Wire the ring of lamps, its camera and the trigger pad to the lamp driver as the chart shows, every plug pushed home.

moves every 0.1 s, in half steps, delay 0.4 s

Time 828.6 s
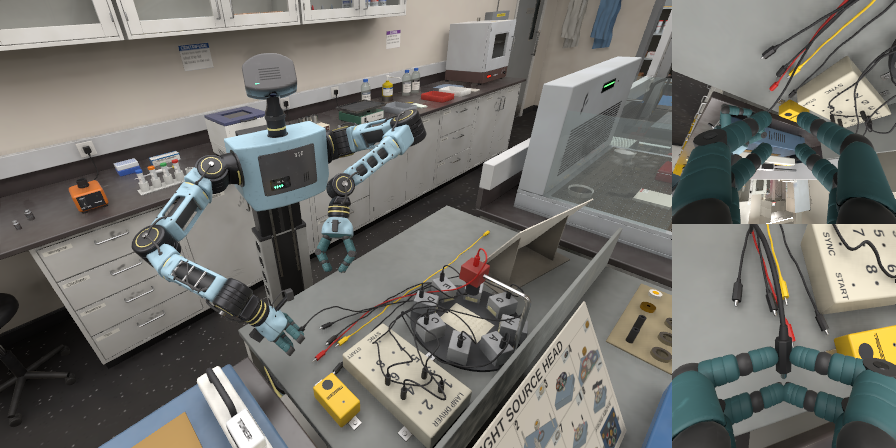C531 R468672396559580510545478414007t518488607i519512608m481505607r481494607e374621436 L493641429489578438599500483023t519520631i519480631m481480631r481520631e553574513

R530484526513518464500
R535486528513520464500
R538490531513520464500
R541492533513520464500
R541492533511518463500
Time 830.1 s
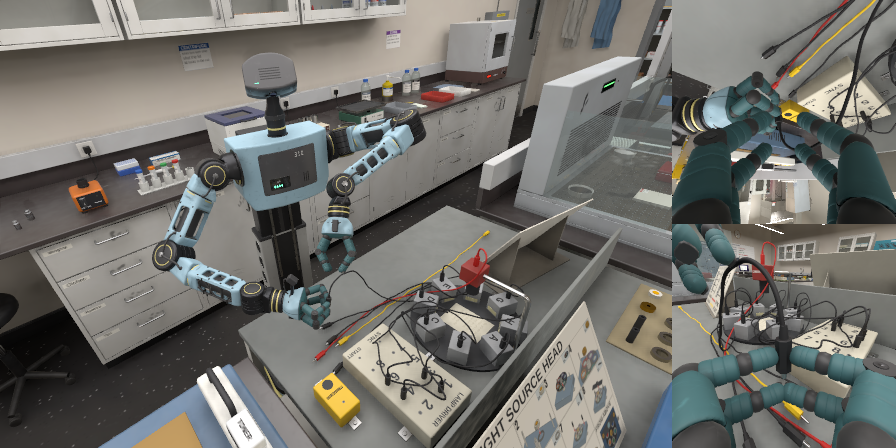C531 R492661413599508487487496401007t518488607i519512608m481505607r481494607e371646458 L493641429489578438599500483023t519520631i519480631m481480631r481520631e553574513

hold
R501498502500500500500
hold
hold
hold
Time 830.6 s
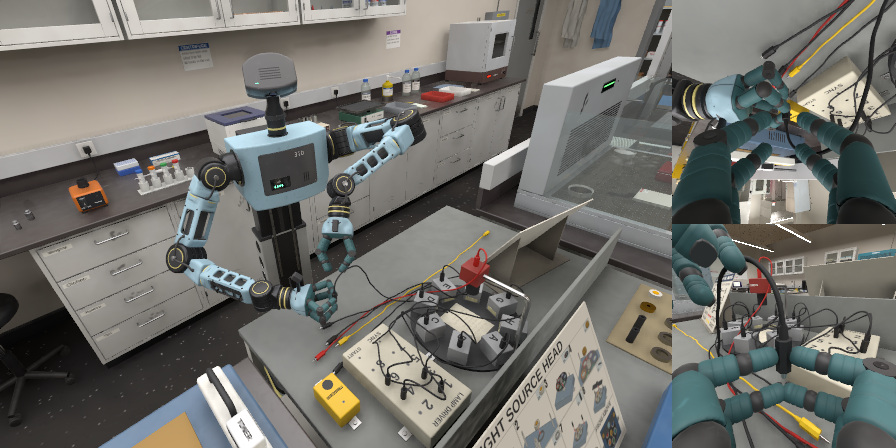C531 R495660415598500482482500402007t518488607i519512608m481505607r481494607e375652464 L493641429489578438599500483023t519520631i519480631m481480631r481520631e553574513

L499508485501500502500
L497518467
L495526455501500504500
Rt500506497i500489491 L495526455
L495522460501498502500
L495520466501498502500
R499498504 L495516472
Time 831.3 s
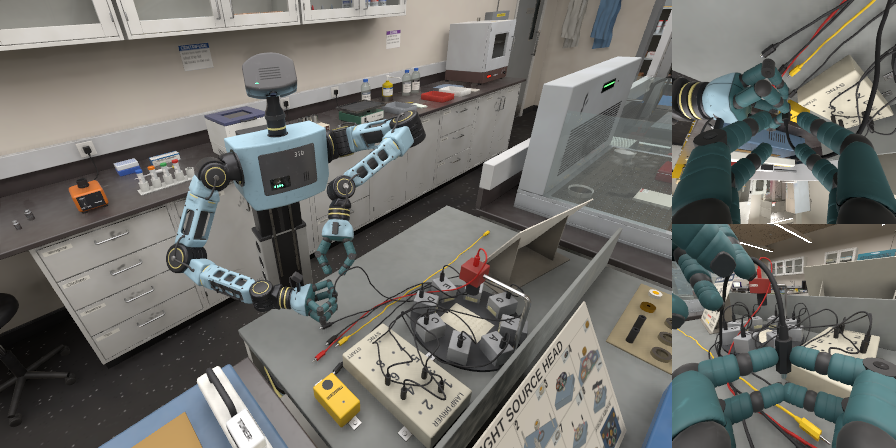C531 R495660415598500482482500402007t518488607i519512608m481505607r481494607e375652463 L493643426489578439599501483023t519520631i519480631m481480631r481520631e551576509

L496514476
L497510478
L495508480
L496506489
hold
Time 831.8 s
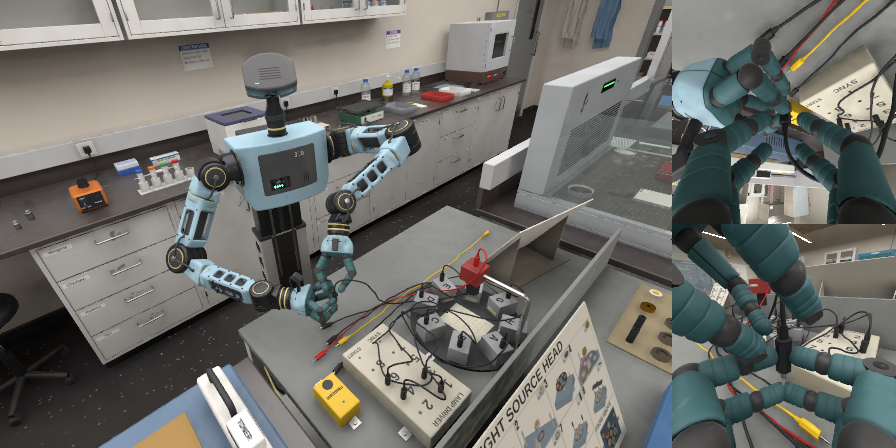C531 R495660415598500482482500402007t518488608i519512608m481505607r481494607e375652464 L492648417488579439599503484023t519520631i519480631m481480631r481520631e547580505

hold
hold
hold
hold
L501498504
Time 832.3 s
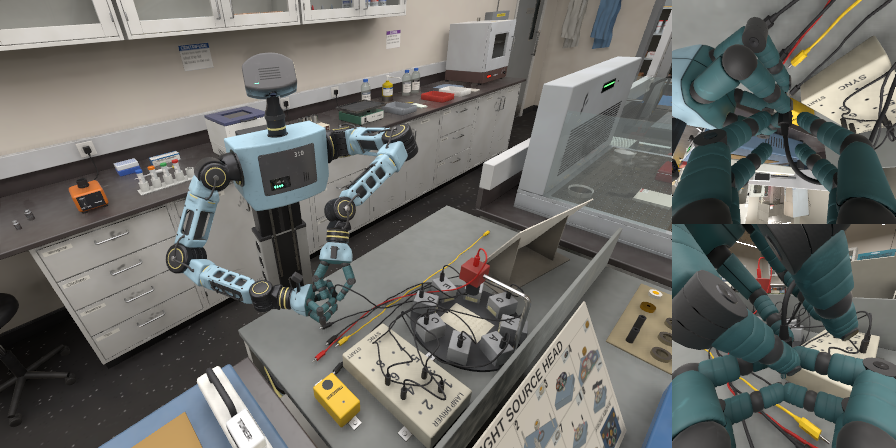C531 R495660415598500482482500402007t518488608i519512608m481505607r481494607e375652464 L491650413488578439599503484023t519520631i519480631m481480631r481520631e545582502

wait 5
Lt500496500i500505500m500505500r500496500
hold
Lt500496500i500505500m500505500r500496500
Lt500496500i500505500m500505500r500496500
Lt500496500i500505500m500505500r500496500
Lt500496500i500505500m500505500r500496500
Lt500501500i500501500m500505500r500496500
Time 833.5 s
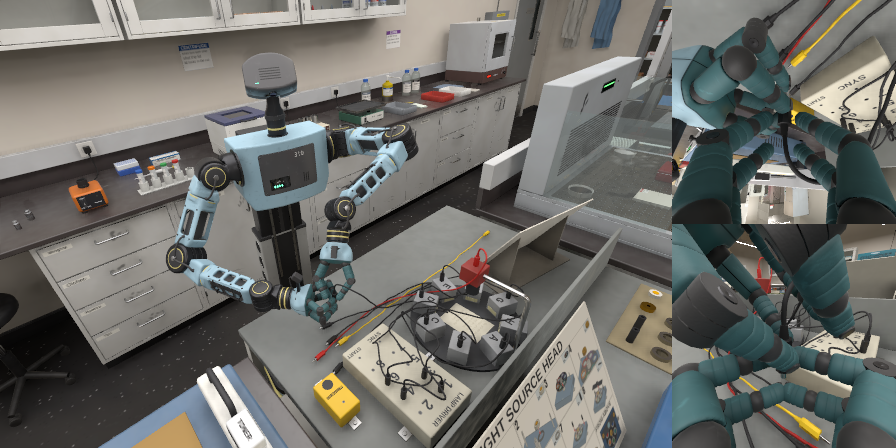C531 R495660415598500482482500402007t518488608i519512608m481505607r481494607e375652464 L491650413488578439599503484017t519517631i519483631m481483631r481517631e545582502

Li500500499m500505500r500496500
Lm500505500r500496500
Lm500505500r500496500
Lm500506500r500496500
Lm500506500r500495500
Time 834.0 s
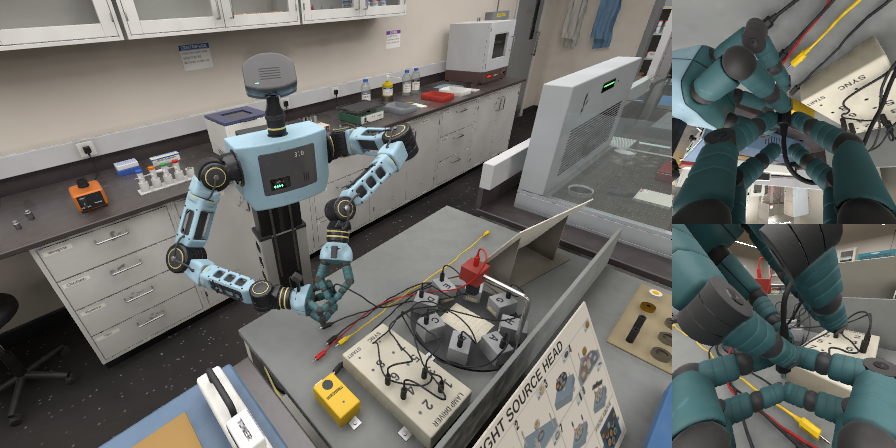C531 R495660415598500482482500402007t518488608i519512608m481505607r481494607e375652464 L491650413488578439599503484011t519514631i519487632m481490631r481512631e545582502

Lr500495500
Lr500493499
Lr500492499
Lt500495498i500507497m500512494r500490495
Lt500485494i500523489m500527484r500475485
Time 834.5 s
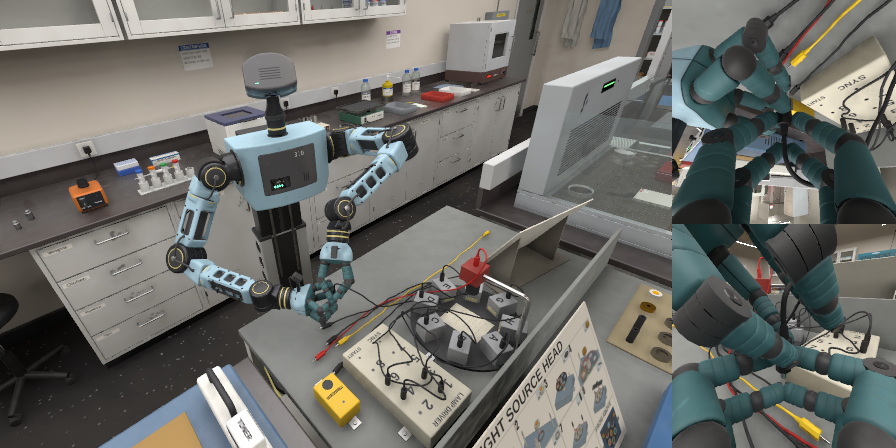C531 R495660415598500482482500402007t518488608i519512608m481505607r481494607e375652464 L491650413488578439599503484012t519515631i519486631m481495633r481508632e545582502

Lt500476488i500535478m500539470r500463472
Lt500475485i500537473m500542464r500460467
Li500537474m500541465
Rt500507496i500489493 Lt500476486
hold
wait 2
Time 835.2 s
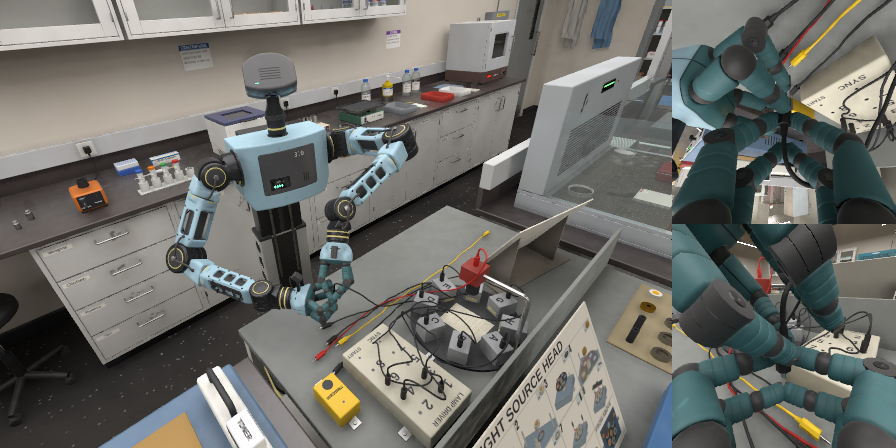C531 R495660416598500482482500402007t518488608i519512608m481505607r481494607e375652464 L491650413488578439599503484006t518511629i519489630m481497633r481506632e545582502

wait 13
Rt500503498i500494496m500495497r500505497
Rt500499500i500499500m500501500r500500501
Rt500498500i500502500m500502500r500498500
Rt500496500i500504500m500504500r500496500
Rt500493500i500508500m500511500r500490500
Rt500492501i500508500m500511501r500490501
Rt500497501i500504500r500492501
Rt500501501
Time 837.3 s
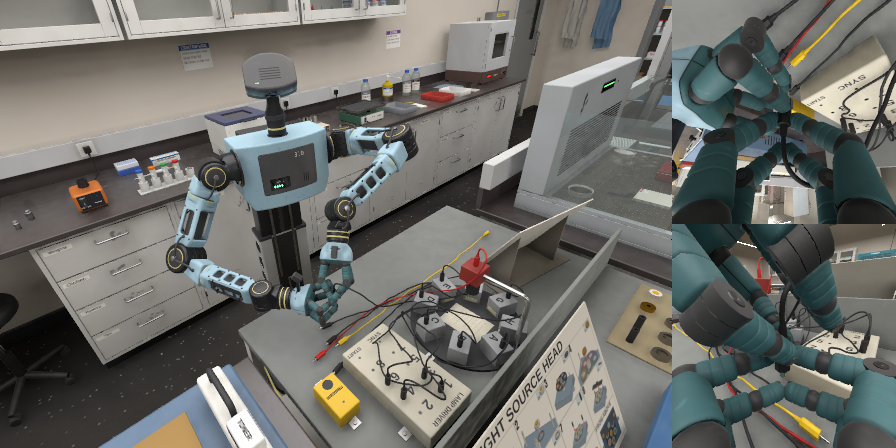C531 R495660415598500482482500402012t518485608i519513609m481507608r481492608e375652464 L491650413488578439599503484006t518511629i519489630m481497633r481506632e545582502

Rt500502500i500499500
Rm500501500r500499500
hold
hold
R499502503 L501496502
R499506503 L501492502
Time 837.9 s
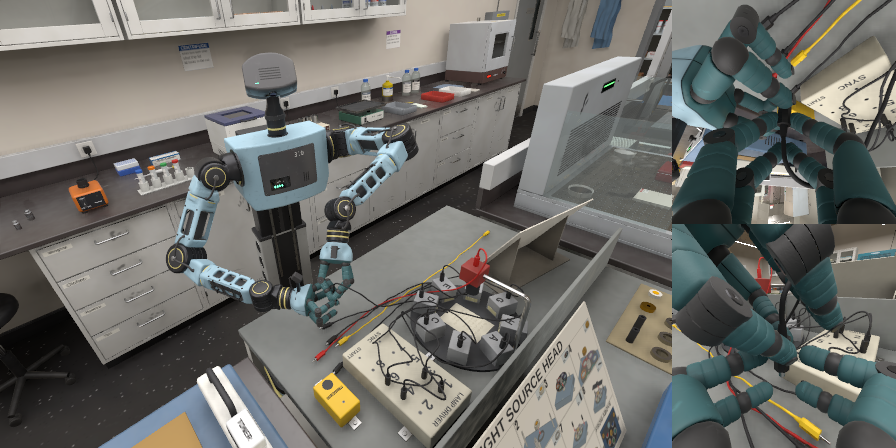C531 R495660415598500482482500402022t518481609i519519609m481518609r481482609e375652464 L491650413488578439599503484006t518511629i519489630m481497633r481506632e545582502

R497510503e500502500 L499488504
R491514505e499504504 L499486504e499488503
R481514506 L499484504
R467510509 L501482502
R451504512 L501478502
R434500516 L501478502
R437496515 L507470508
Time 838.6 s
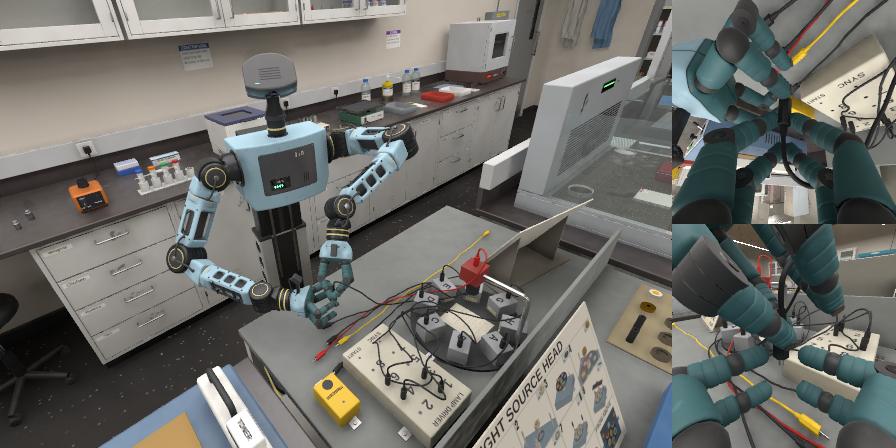C531 R495662415598500482482500402022t518481609i519519609m481519609r481481609e375652464 L491648413488578439599503484006t518511629i519489630m481497633r481506632e545581502

R461496511 L521454518497500499500
L532438527
L540432531499500498500
L542430530499500498500e526464544
L539430529499498496500e523468543
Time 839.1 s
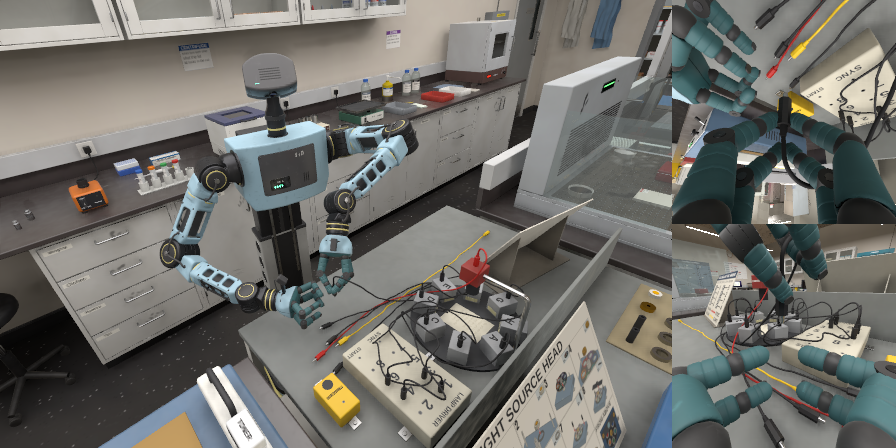C531 R482663418598501482482500402022t518481609i519519609m481519609r481481609e365651471 L492642414488578439599503484006t518511629i519489630m481497633r481506632e546577505

L537428528497498497500e524472545
L537426528496496499500e524478545
L538426525496496499500e519478542
L537424523494494500500
L537424521494494500500
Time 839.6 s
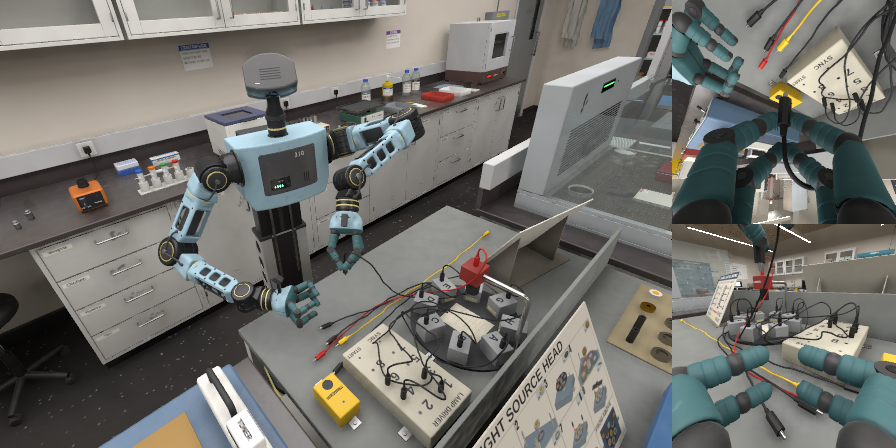C531 R482663418598501482482500402022t518481609i519519609m481519609r481481609e365651472 L500629419489578438599501484006t518511629i519489630m481497633r481506632e551571513

L536424519492494501500
L534424520492494501500
L534426518494494500500
L531428517494494502500e505482532
L528432514496496501500
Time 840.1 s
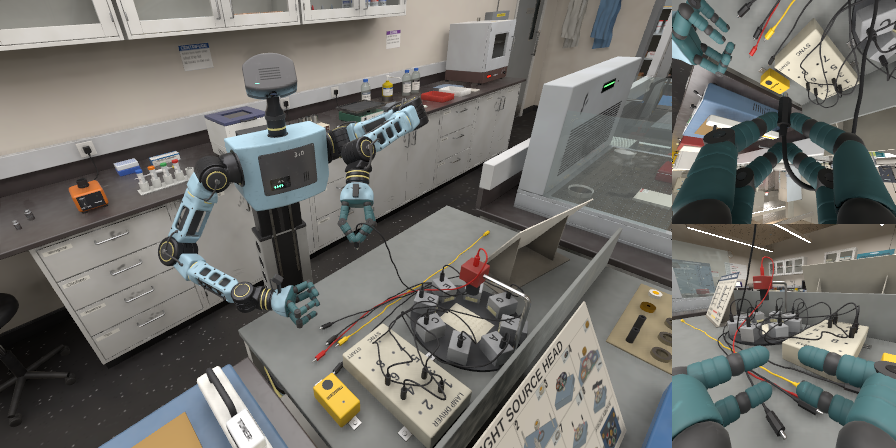C531 R482663418598500482482500402022t518481609i519519609m481519609r481481609e366651472 L508612424492575434599500488006t518511629i519489630m481497633r481506632e556567524

L525436511496496501500
L522438507
L520442504
L518442502
L518444502
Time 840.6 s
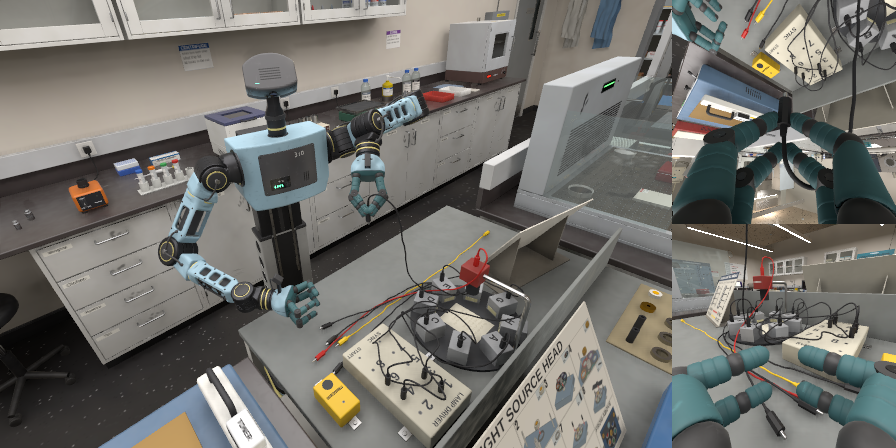C531 R482663418598500482482500402022t518481609i519519609m481519609r481481609e366651472 L516595428494571430600500492006t518511629i519489630m481497633r481506632e558563532

L516444505499500498500
L514456504
L508474504
hold
hold
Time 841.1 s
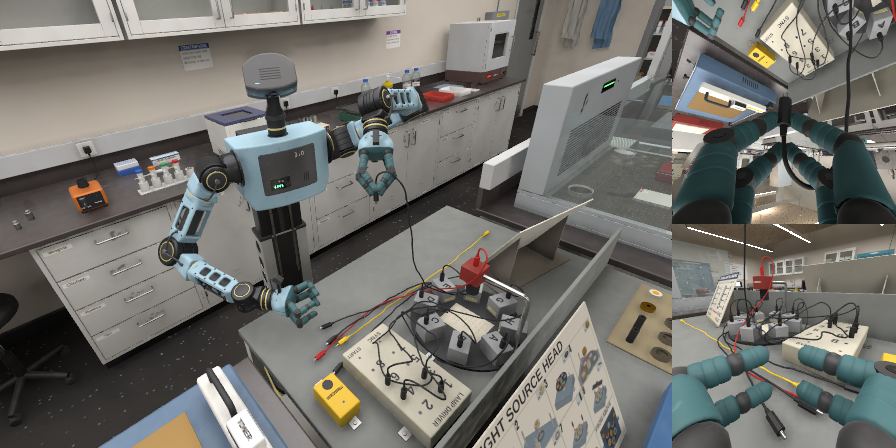C531 R482663418598500482482500402022t518481609i519519609m481519609r481481609e366651472 L520582429495571429600501493006t518511629i519489630m481497633r481506632e558561534

hold
hold
L494488494
L489476485e482484483
L484470478
L483468476
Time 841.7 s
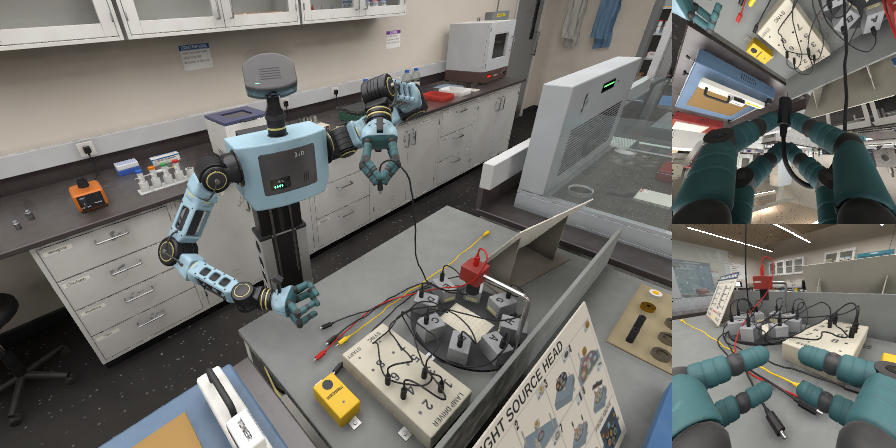C531 R482663418598500482482500402022t518481609i519519609m481519609r481481609e366651472 L522576429495571429600500493006t518511629i519489630m481497633r481506632e557560534

L483468476
L484468478
L484468478
L487470479
L492480488
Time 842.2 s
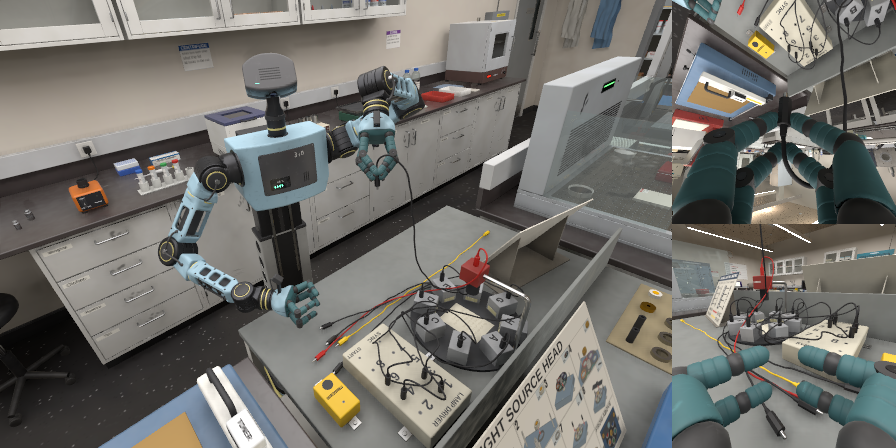C531 R482663418598500482482500402022t518481609i519519609m481519609r481481609e366651472 L520571424495571430600500493006t518511629i519489630m481497633r481506632e553557530

hold
L499496503
R501498502
hold
hold
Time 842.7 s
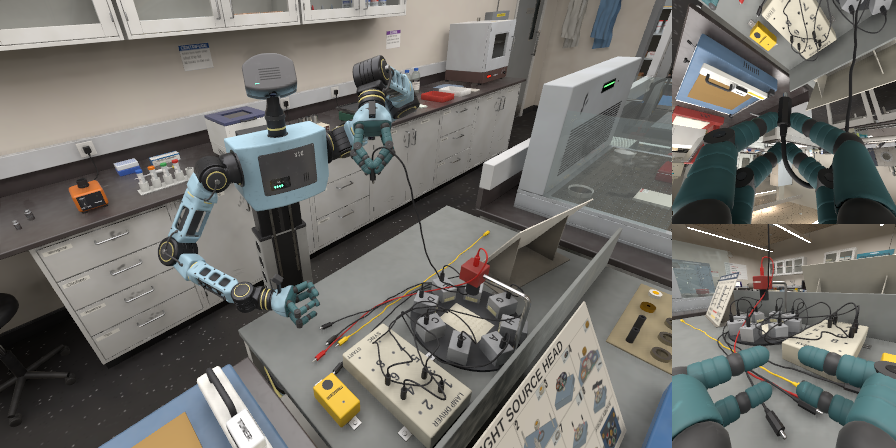C531 R481663418598500482482500402022t518481609i519519609m481519609r481481609e365651472 L517565419495571430600500493006t518511629i519489630m481497633r481506632e548555524

hold
hold
R485496505497494516500 L492514490502498499500
R468492506495490529500 L485530475503494501500
R456492507494486538500 L480540465504492501500
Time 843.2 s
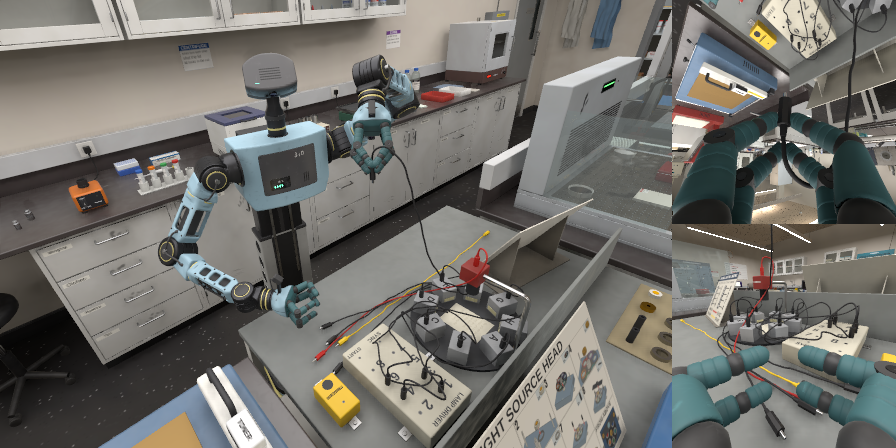C531 R482663418598500482482500402022t518481609i519519609m481519609r481481609e366651471 L517565419495571429600500493006t518511629i519489630m481497633r481506632e548555524

R451490506494486540500 L477544463506490500500e472500467
R451490506493484542500 L480542465506490498500
R452488508493484542500 L483542468504490499500
R452488508493484542500 L483540468504490501500
R454486507493484542500 L483542468504492501500
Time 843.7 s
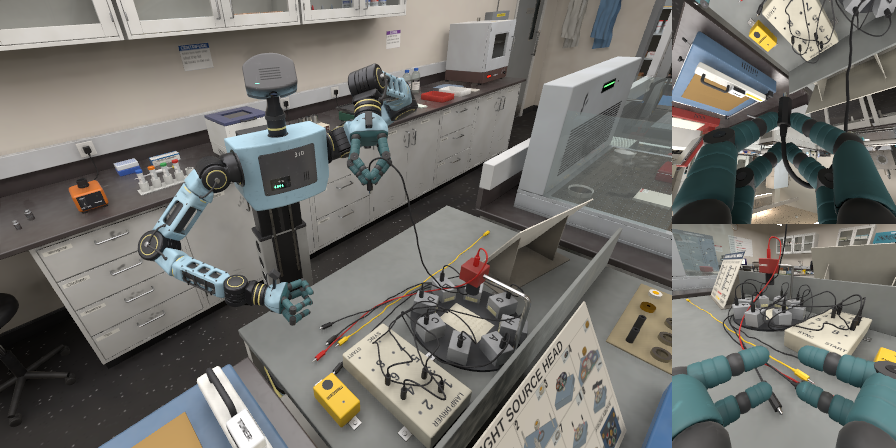C531 R476663419598517488489494401022t518481609i519519609m481519609r481481609e358640463 L515570415497572431600500496006t518511629i519489630m481497633r481506632e546556520

R453486505493486542500 L482542466504492501500
R453488505493486542500 L482542466504490499500
R453488505493484542500 L482540466504490499500
R456486507493484542500 L483538470504490501500
R456484507493484542500 L489526480
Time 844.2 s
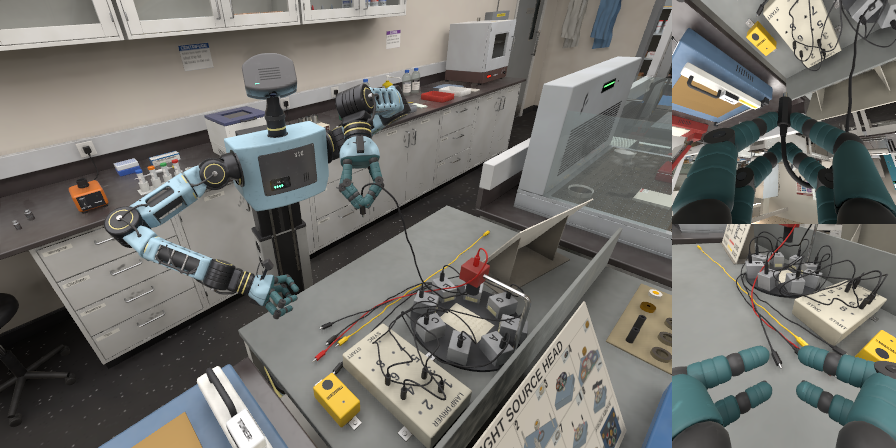C531 R464661420587550498505487401022t518481609i519519609m481519609r481481609e349611451 L510582405503576435600500504006t518511629i519489630m481497633r481506632e538557510

R458484506493486542500
R458484506493484542500
R458484508493484542500
R458484508496484544500
R460482507494484544500
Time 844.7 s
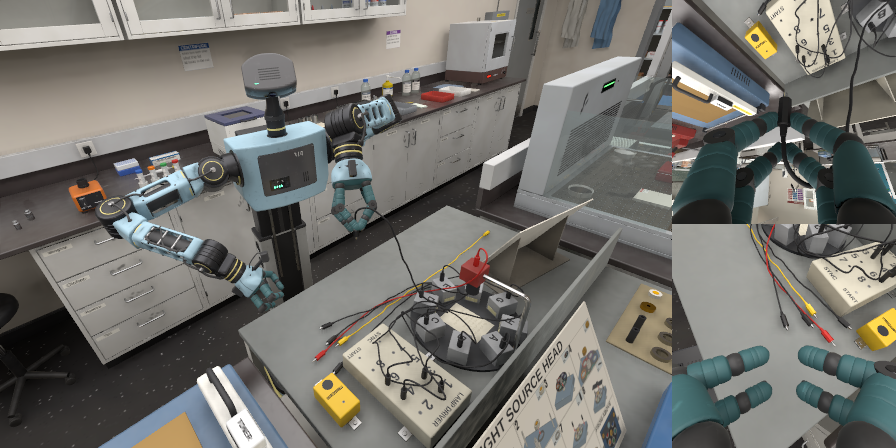C531 R453658421566575502521485403022t518481609i519519609m481519609r481481609e348604451 L507589398506578438599500510006t518511629i519489630m481497633r481506632e532560503

R460482505493484542500
R460482507493484542500
R460482507493484542500
R461482509494484544500
R460482507496484544500
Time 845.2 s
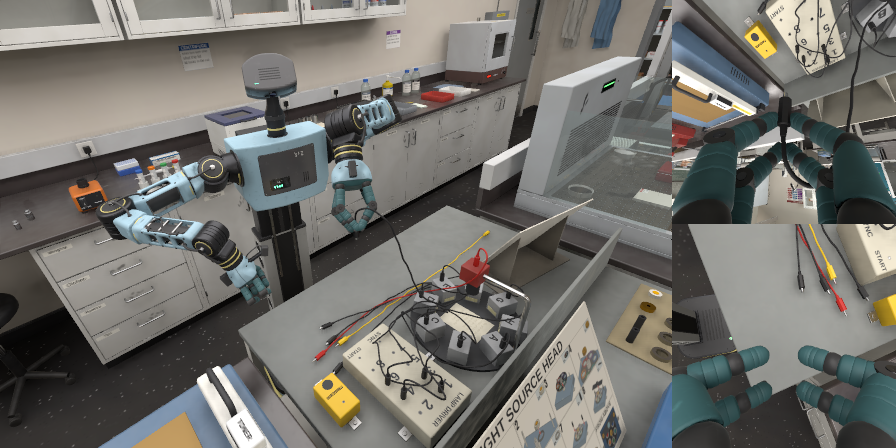C531 R443656421541591504534488407022t518481609i519519609m481519609r481481609e349605449 L507589398506578437599500510006t518511629i519489630m481497633r481506632e532560503

R464482506495486542500
R477488506497490528500
hold
hold
hold
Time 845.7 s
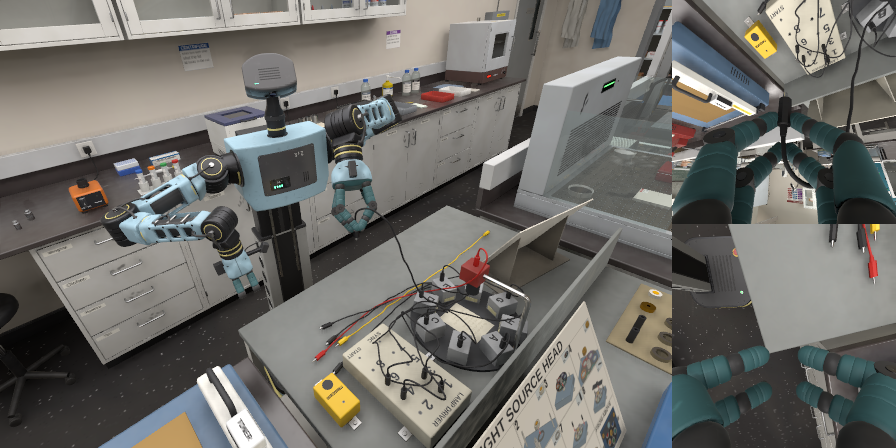C531 R433652422509600501547497412022t518481609i519519609m481519609r481481609e355608444 L507589398506578437599500510006t518511629i519489630m481497633r481506632e532560503

hold
hold
R501498504
hold
hold
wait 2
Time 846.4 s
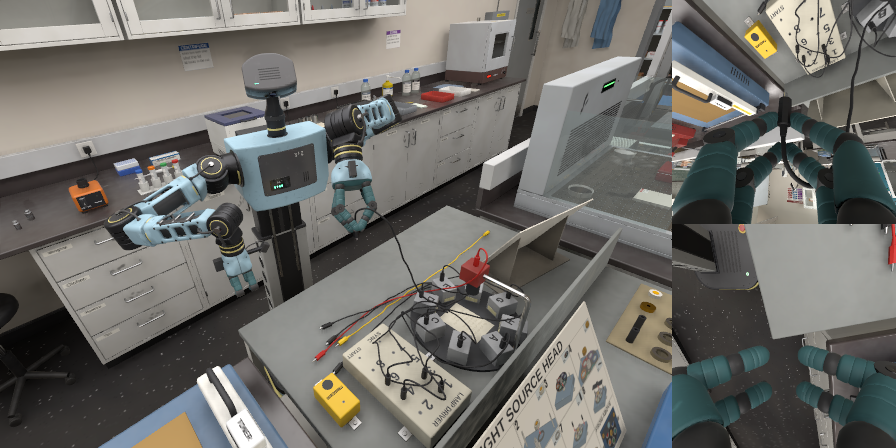C531 R430651422500600500550500413022t518481609i519519609m481519609r481481609e358609442 L507589398506578437599500510006t518511629i519489630m481497633r481506632e532560503

L502500506
L504500507 B500499499
L510498509 B501498498
L512498511500498500500 B501497497
L515498514 B501496495
L519500519500498500500e513492514 B501496494
L524498521500496500500 B502495493
L532498525500496500500 B502493493
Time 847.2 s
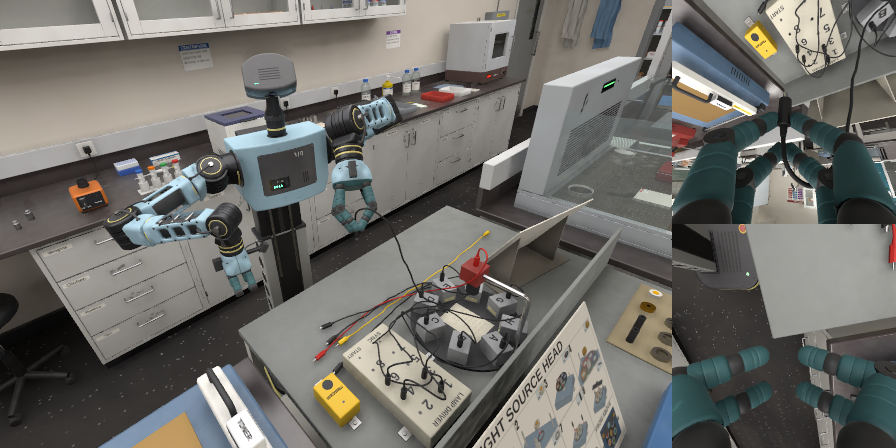C531 R430651422500600500550500413022t518481609i519519609m481519609r481481609e357609442 L507589398506578437600500510006t518511629i519489630m481497633r481506632e532560503

L534498526500496500500 B503492492
L535500528500496500500 B503492490
L539500529500494500500 B503492489
L545498533500494500500 B503491488
L549498538502494499500 B503489487
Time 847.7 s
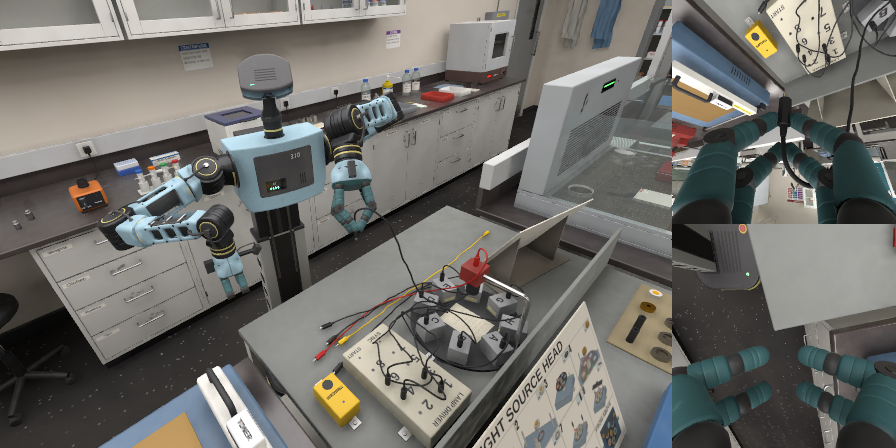C531 R424651419500600500547500412022t518481609i519519609m481519609r481481609e352609441 L507589398506577437600500510006t518511629i519489630m481497633r481506632e534559502

L550498540502494499500e535496535 B503488487
L551498540502494499500e536496537 B504488486
L555498543500492500500e537498540 B504488485
L559500543500492500500e538502542 B504487484
L562500547500492500500e538504544 B504487484
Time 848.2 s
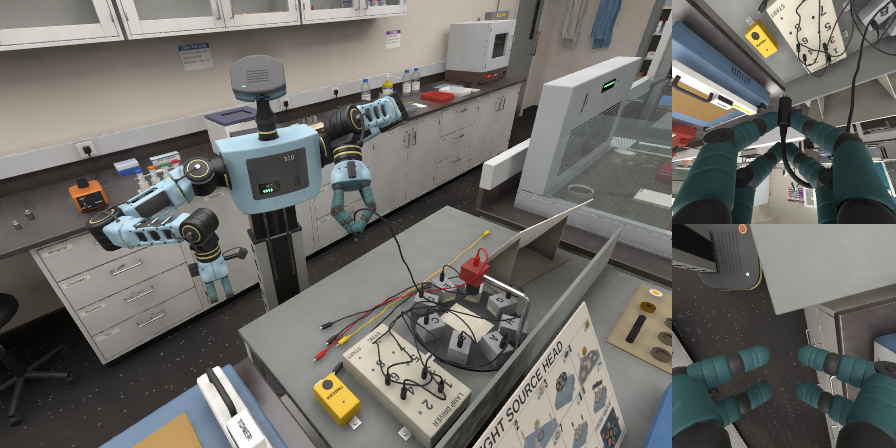C531 R416651417500600500544500410022t518481609i519519609m481519609r481481609e345609442 L506589398506577437600500510006t518511629i519489630m481497633r481506632e536559501

L563498548502492499500 B505486483
L565498550502492499500 B505485482
L567500549502492499500 B505485482
L568500551502490499500 B504485482
L571500554500490500500e538512555 B505485481
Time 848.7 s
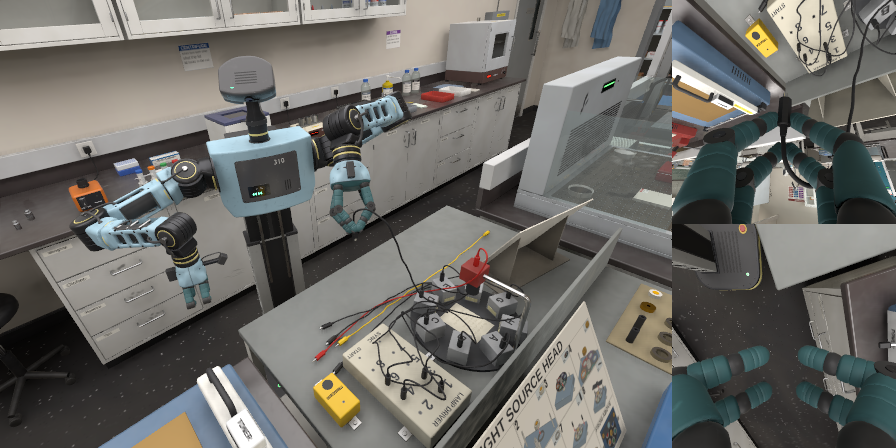C531 R403651413500600501538500408022t518481609i519519609m481519609r481481609e335609442 L506589398506577437600500510006t518511629i519489630m481497633r481506632e538558500

L572498556500490500500 B505484481
L574498555503490501500 B505484481
L573500553502490499500 B505484480
L573500553502490499500 B505484480
L573500553502490499500 B505484480
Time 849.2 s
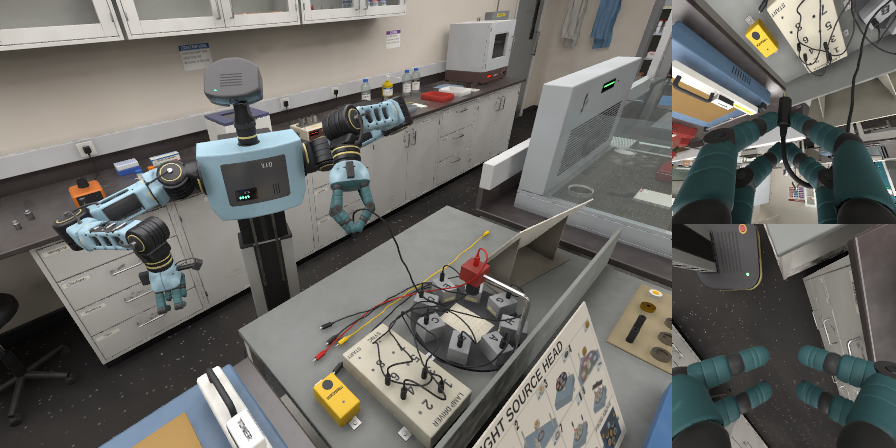C531 R388651410500600500532500405022t518481609i519519609m481519609r481481609e322609444 L506589398506577436600500509006t518511629i519489630m481497633r481506632e539561499

L574498555502490499500e527526556 B505484481
L574498555502490499500e525528555 B505484481
L572498556500490500500e524532553 B505484481
L571500554500490500500e523536549 B505484481
L570500552502490499500e520536548 B505484481
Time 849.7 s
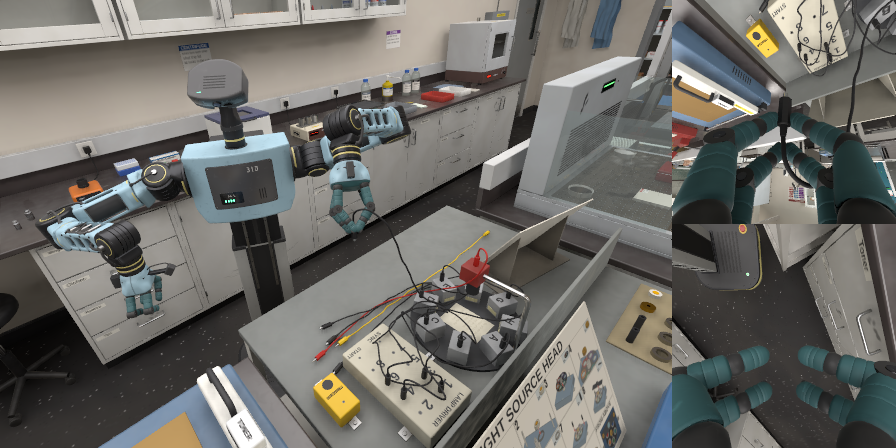C531 R372651407500600501524500403022t518481609i519519609m481519609r481481609e309609446 L506589398506577437600500509006t518511629i519489630m481497633r481506632e538567498

L570500550502492499500e517536545 B505485481
L567498549502492499500 B505485482
L567498549502490499500 B505485483
L565498548502490499500 B504486483
L562498545499492498500 B504487483
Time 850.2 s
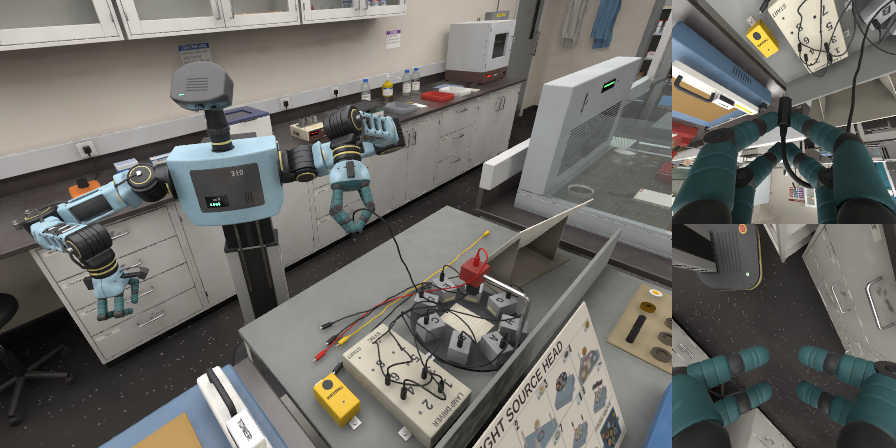C531 R356651406500600500517500401022t518481609i519519609m481519609r481481609e296609450 L506589398505577437600500509006t518511629i519489630m481497633r481506632e535575497

L560498545499492498500 B504487484
L556498542502492499500 B504487485
R501500502 L554500541502492499500 B504488486
L551500538502492499500 B504489487
L548498535 B503490487
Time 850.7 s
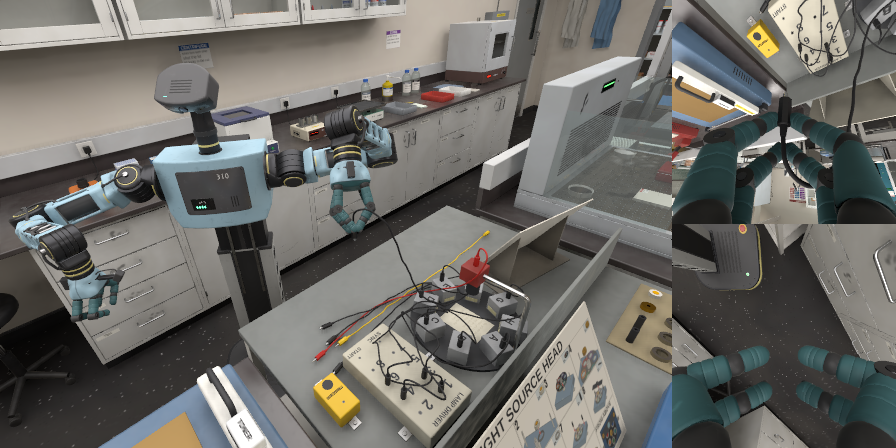C531 R342651406500600500510500401022t518481609i519519609m481519609r481481609e285609454 L506589398505577437600500509006t518511629i519489630m481497633r481506632e529584494

L545498533500494500500 B503491488
L541498533500494500500 B503491489
L537498530499494498500 B502492491
L532498525501494497500 B502493492
L529498524 B502494492
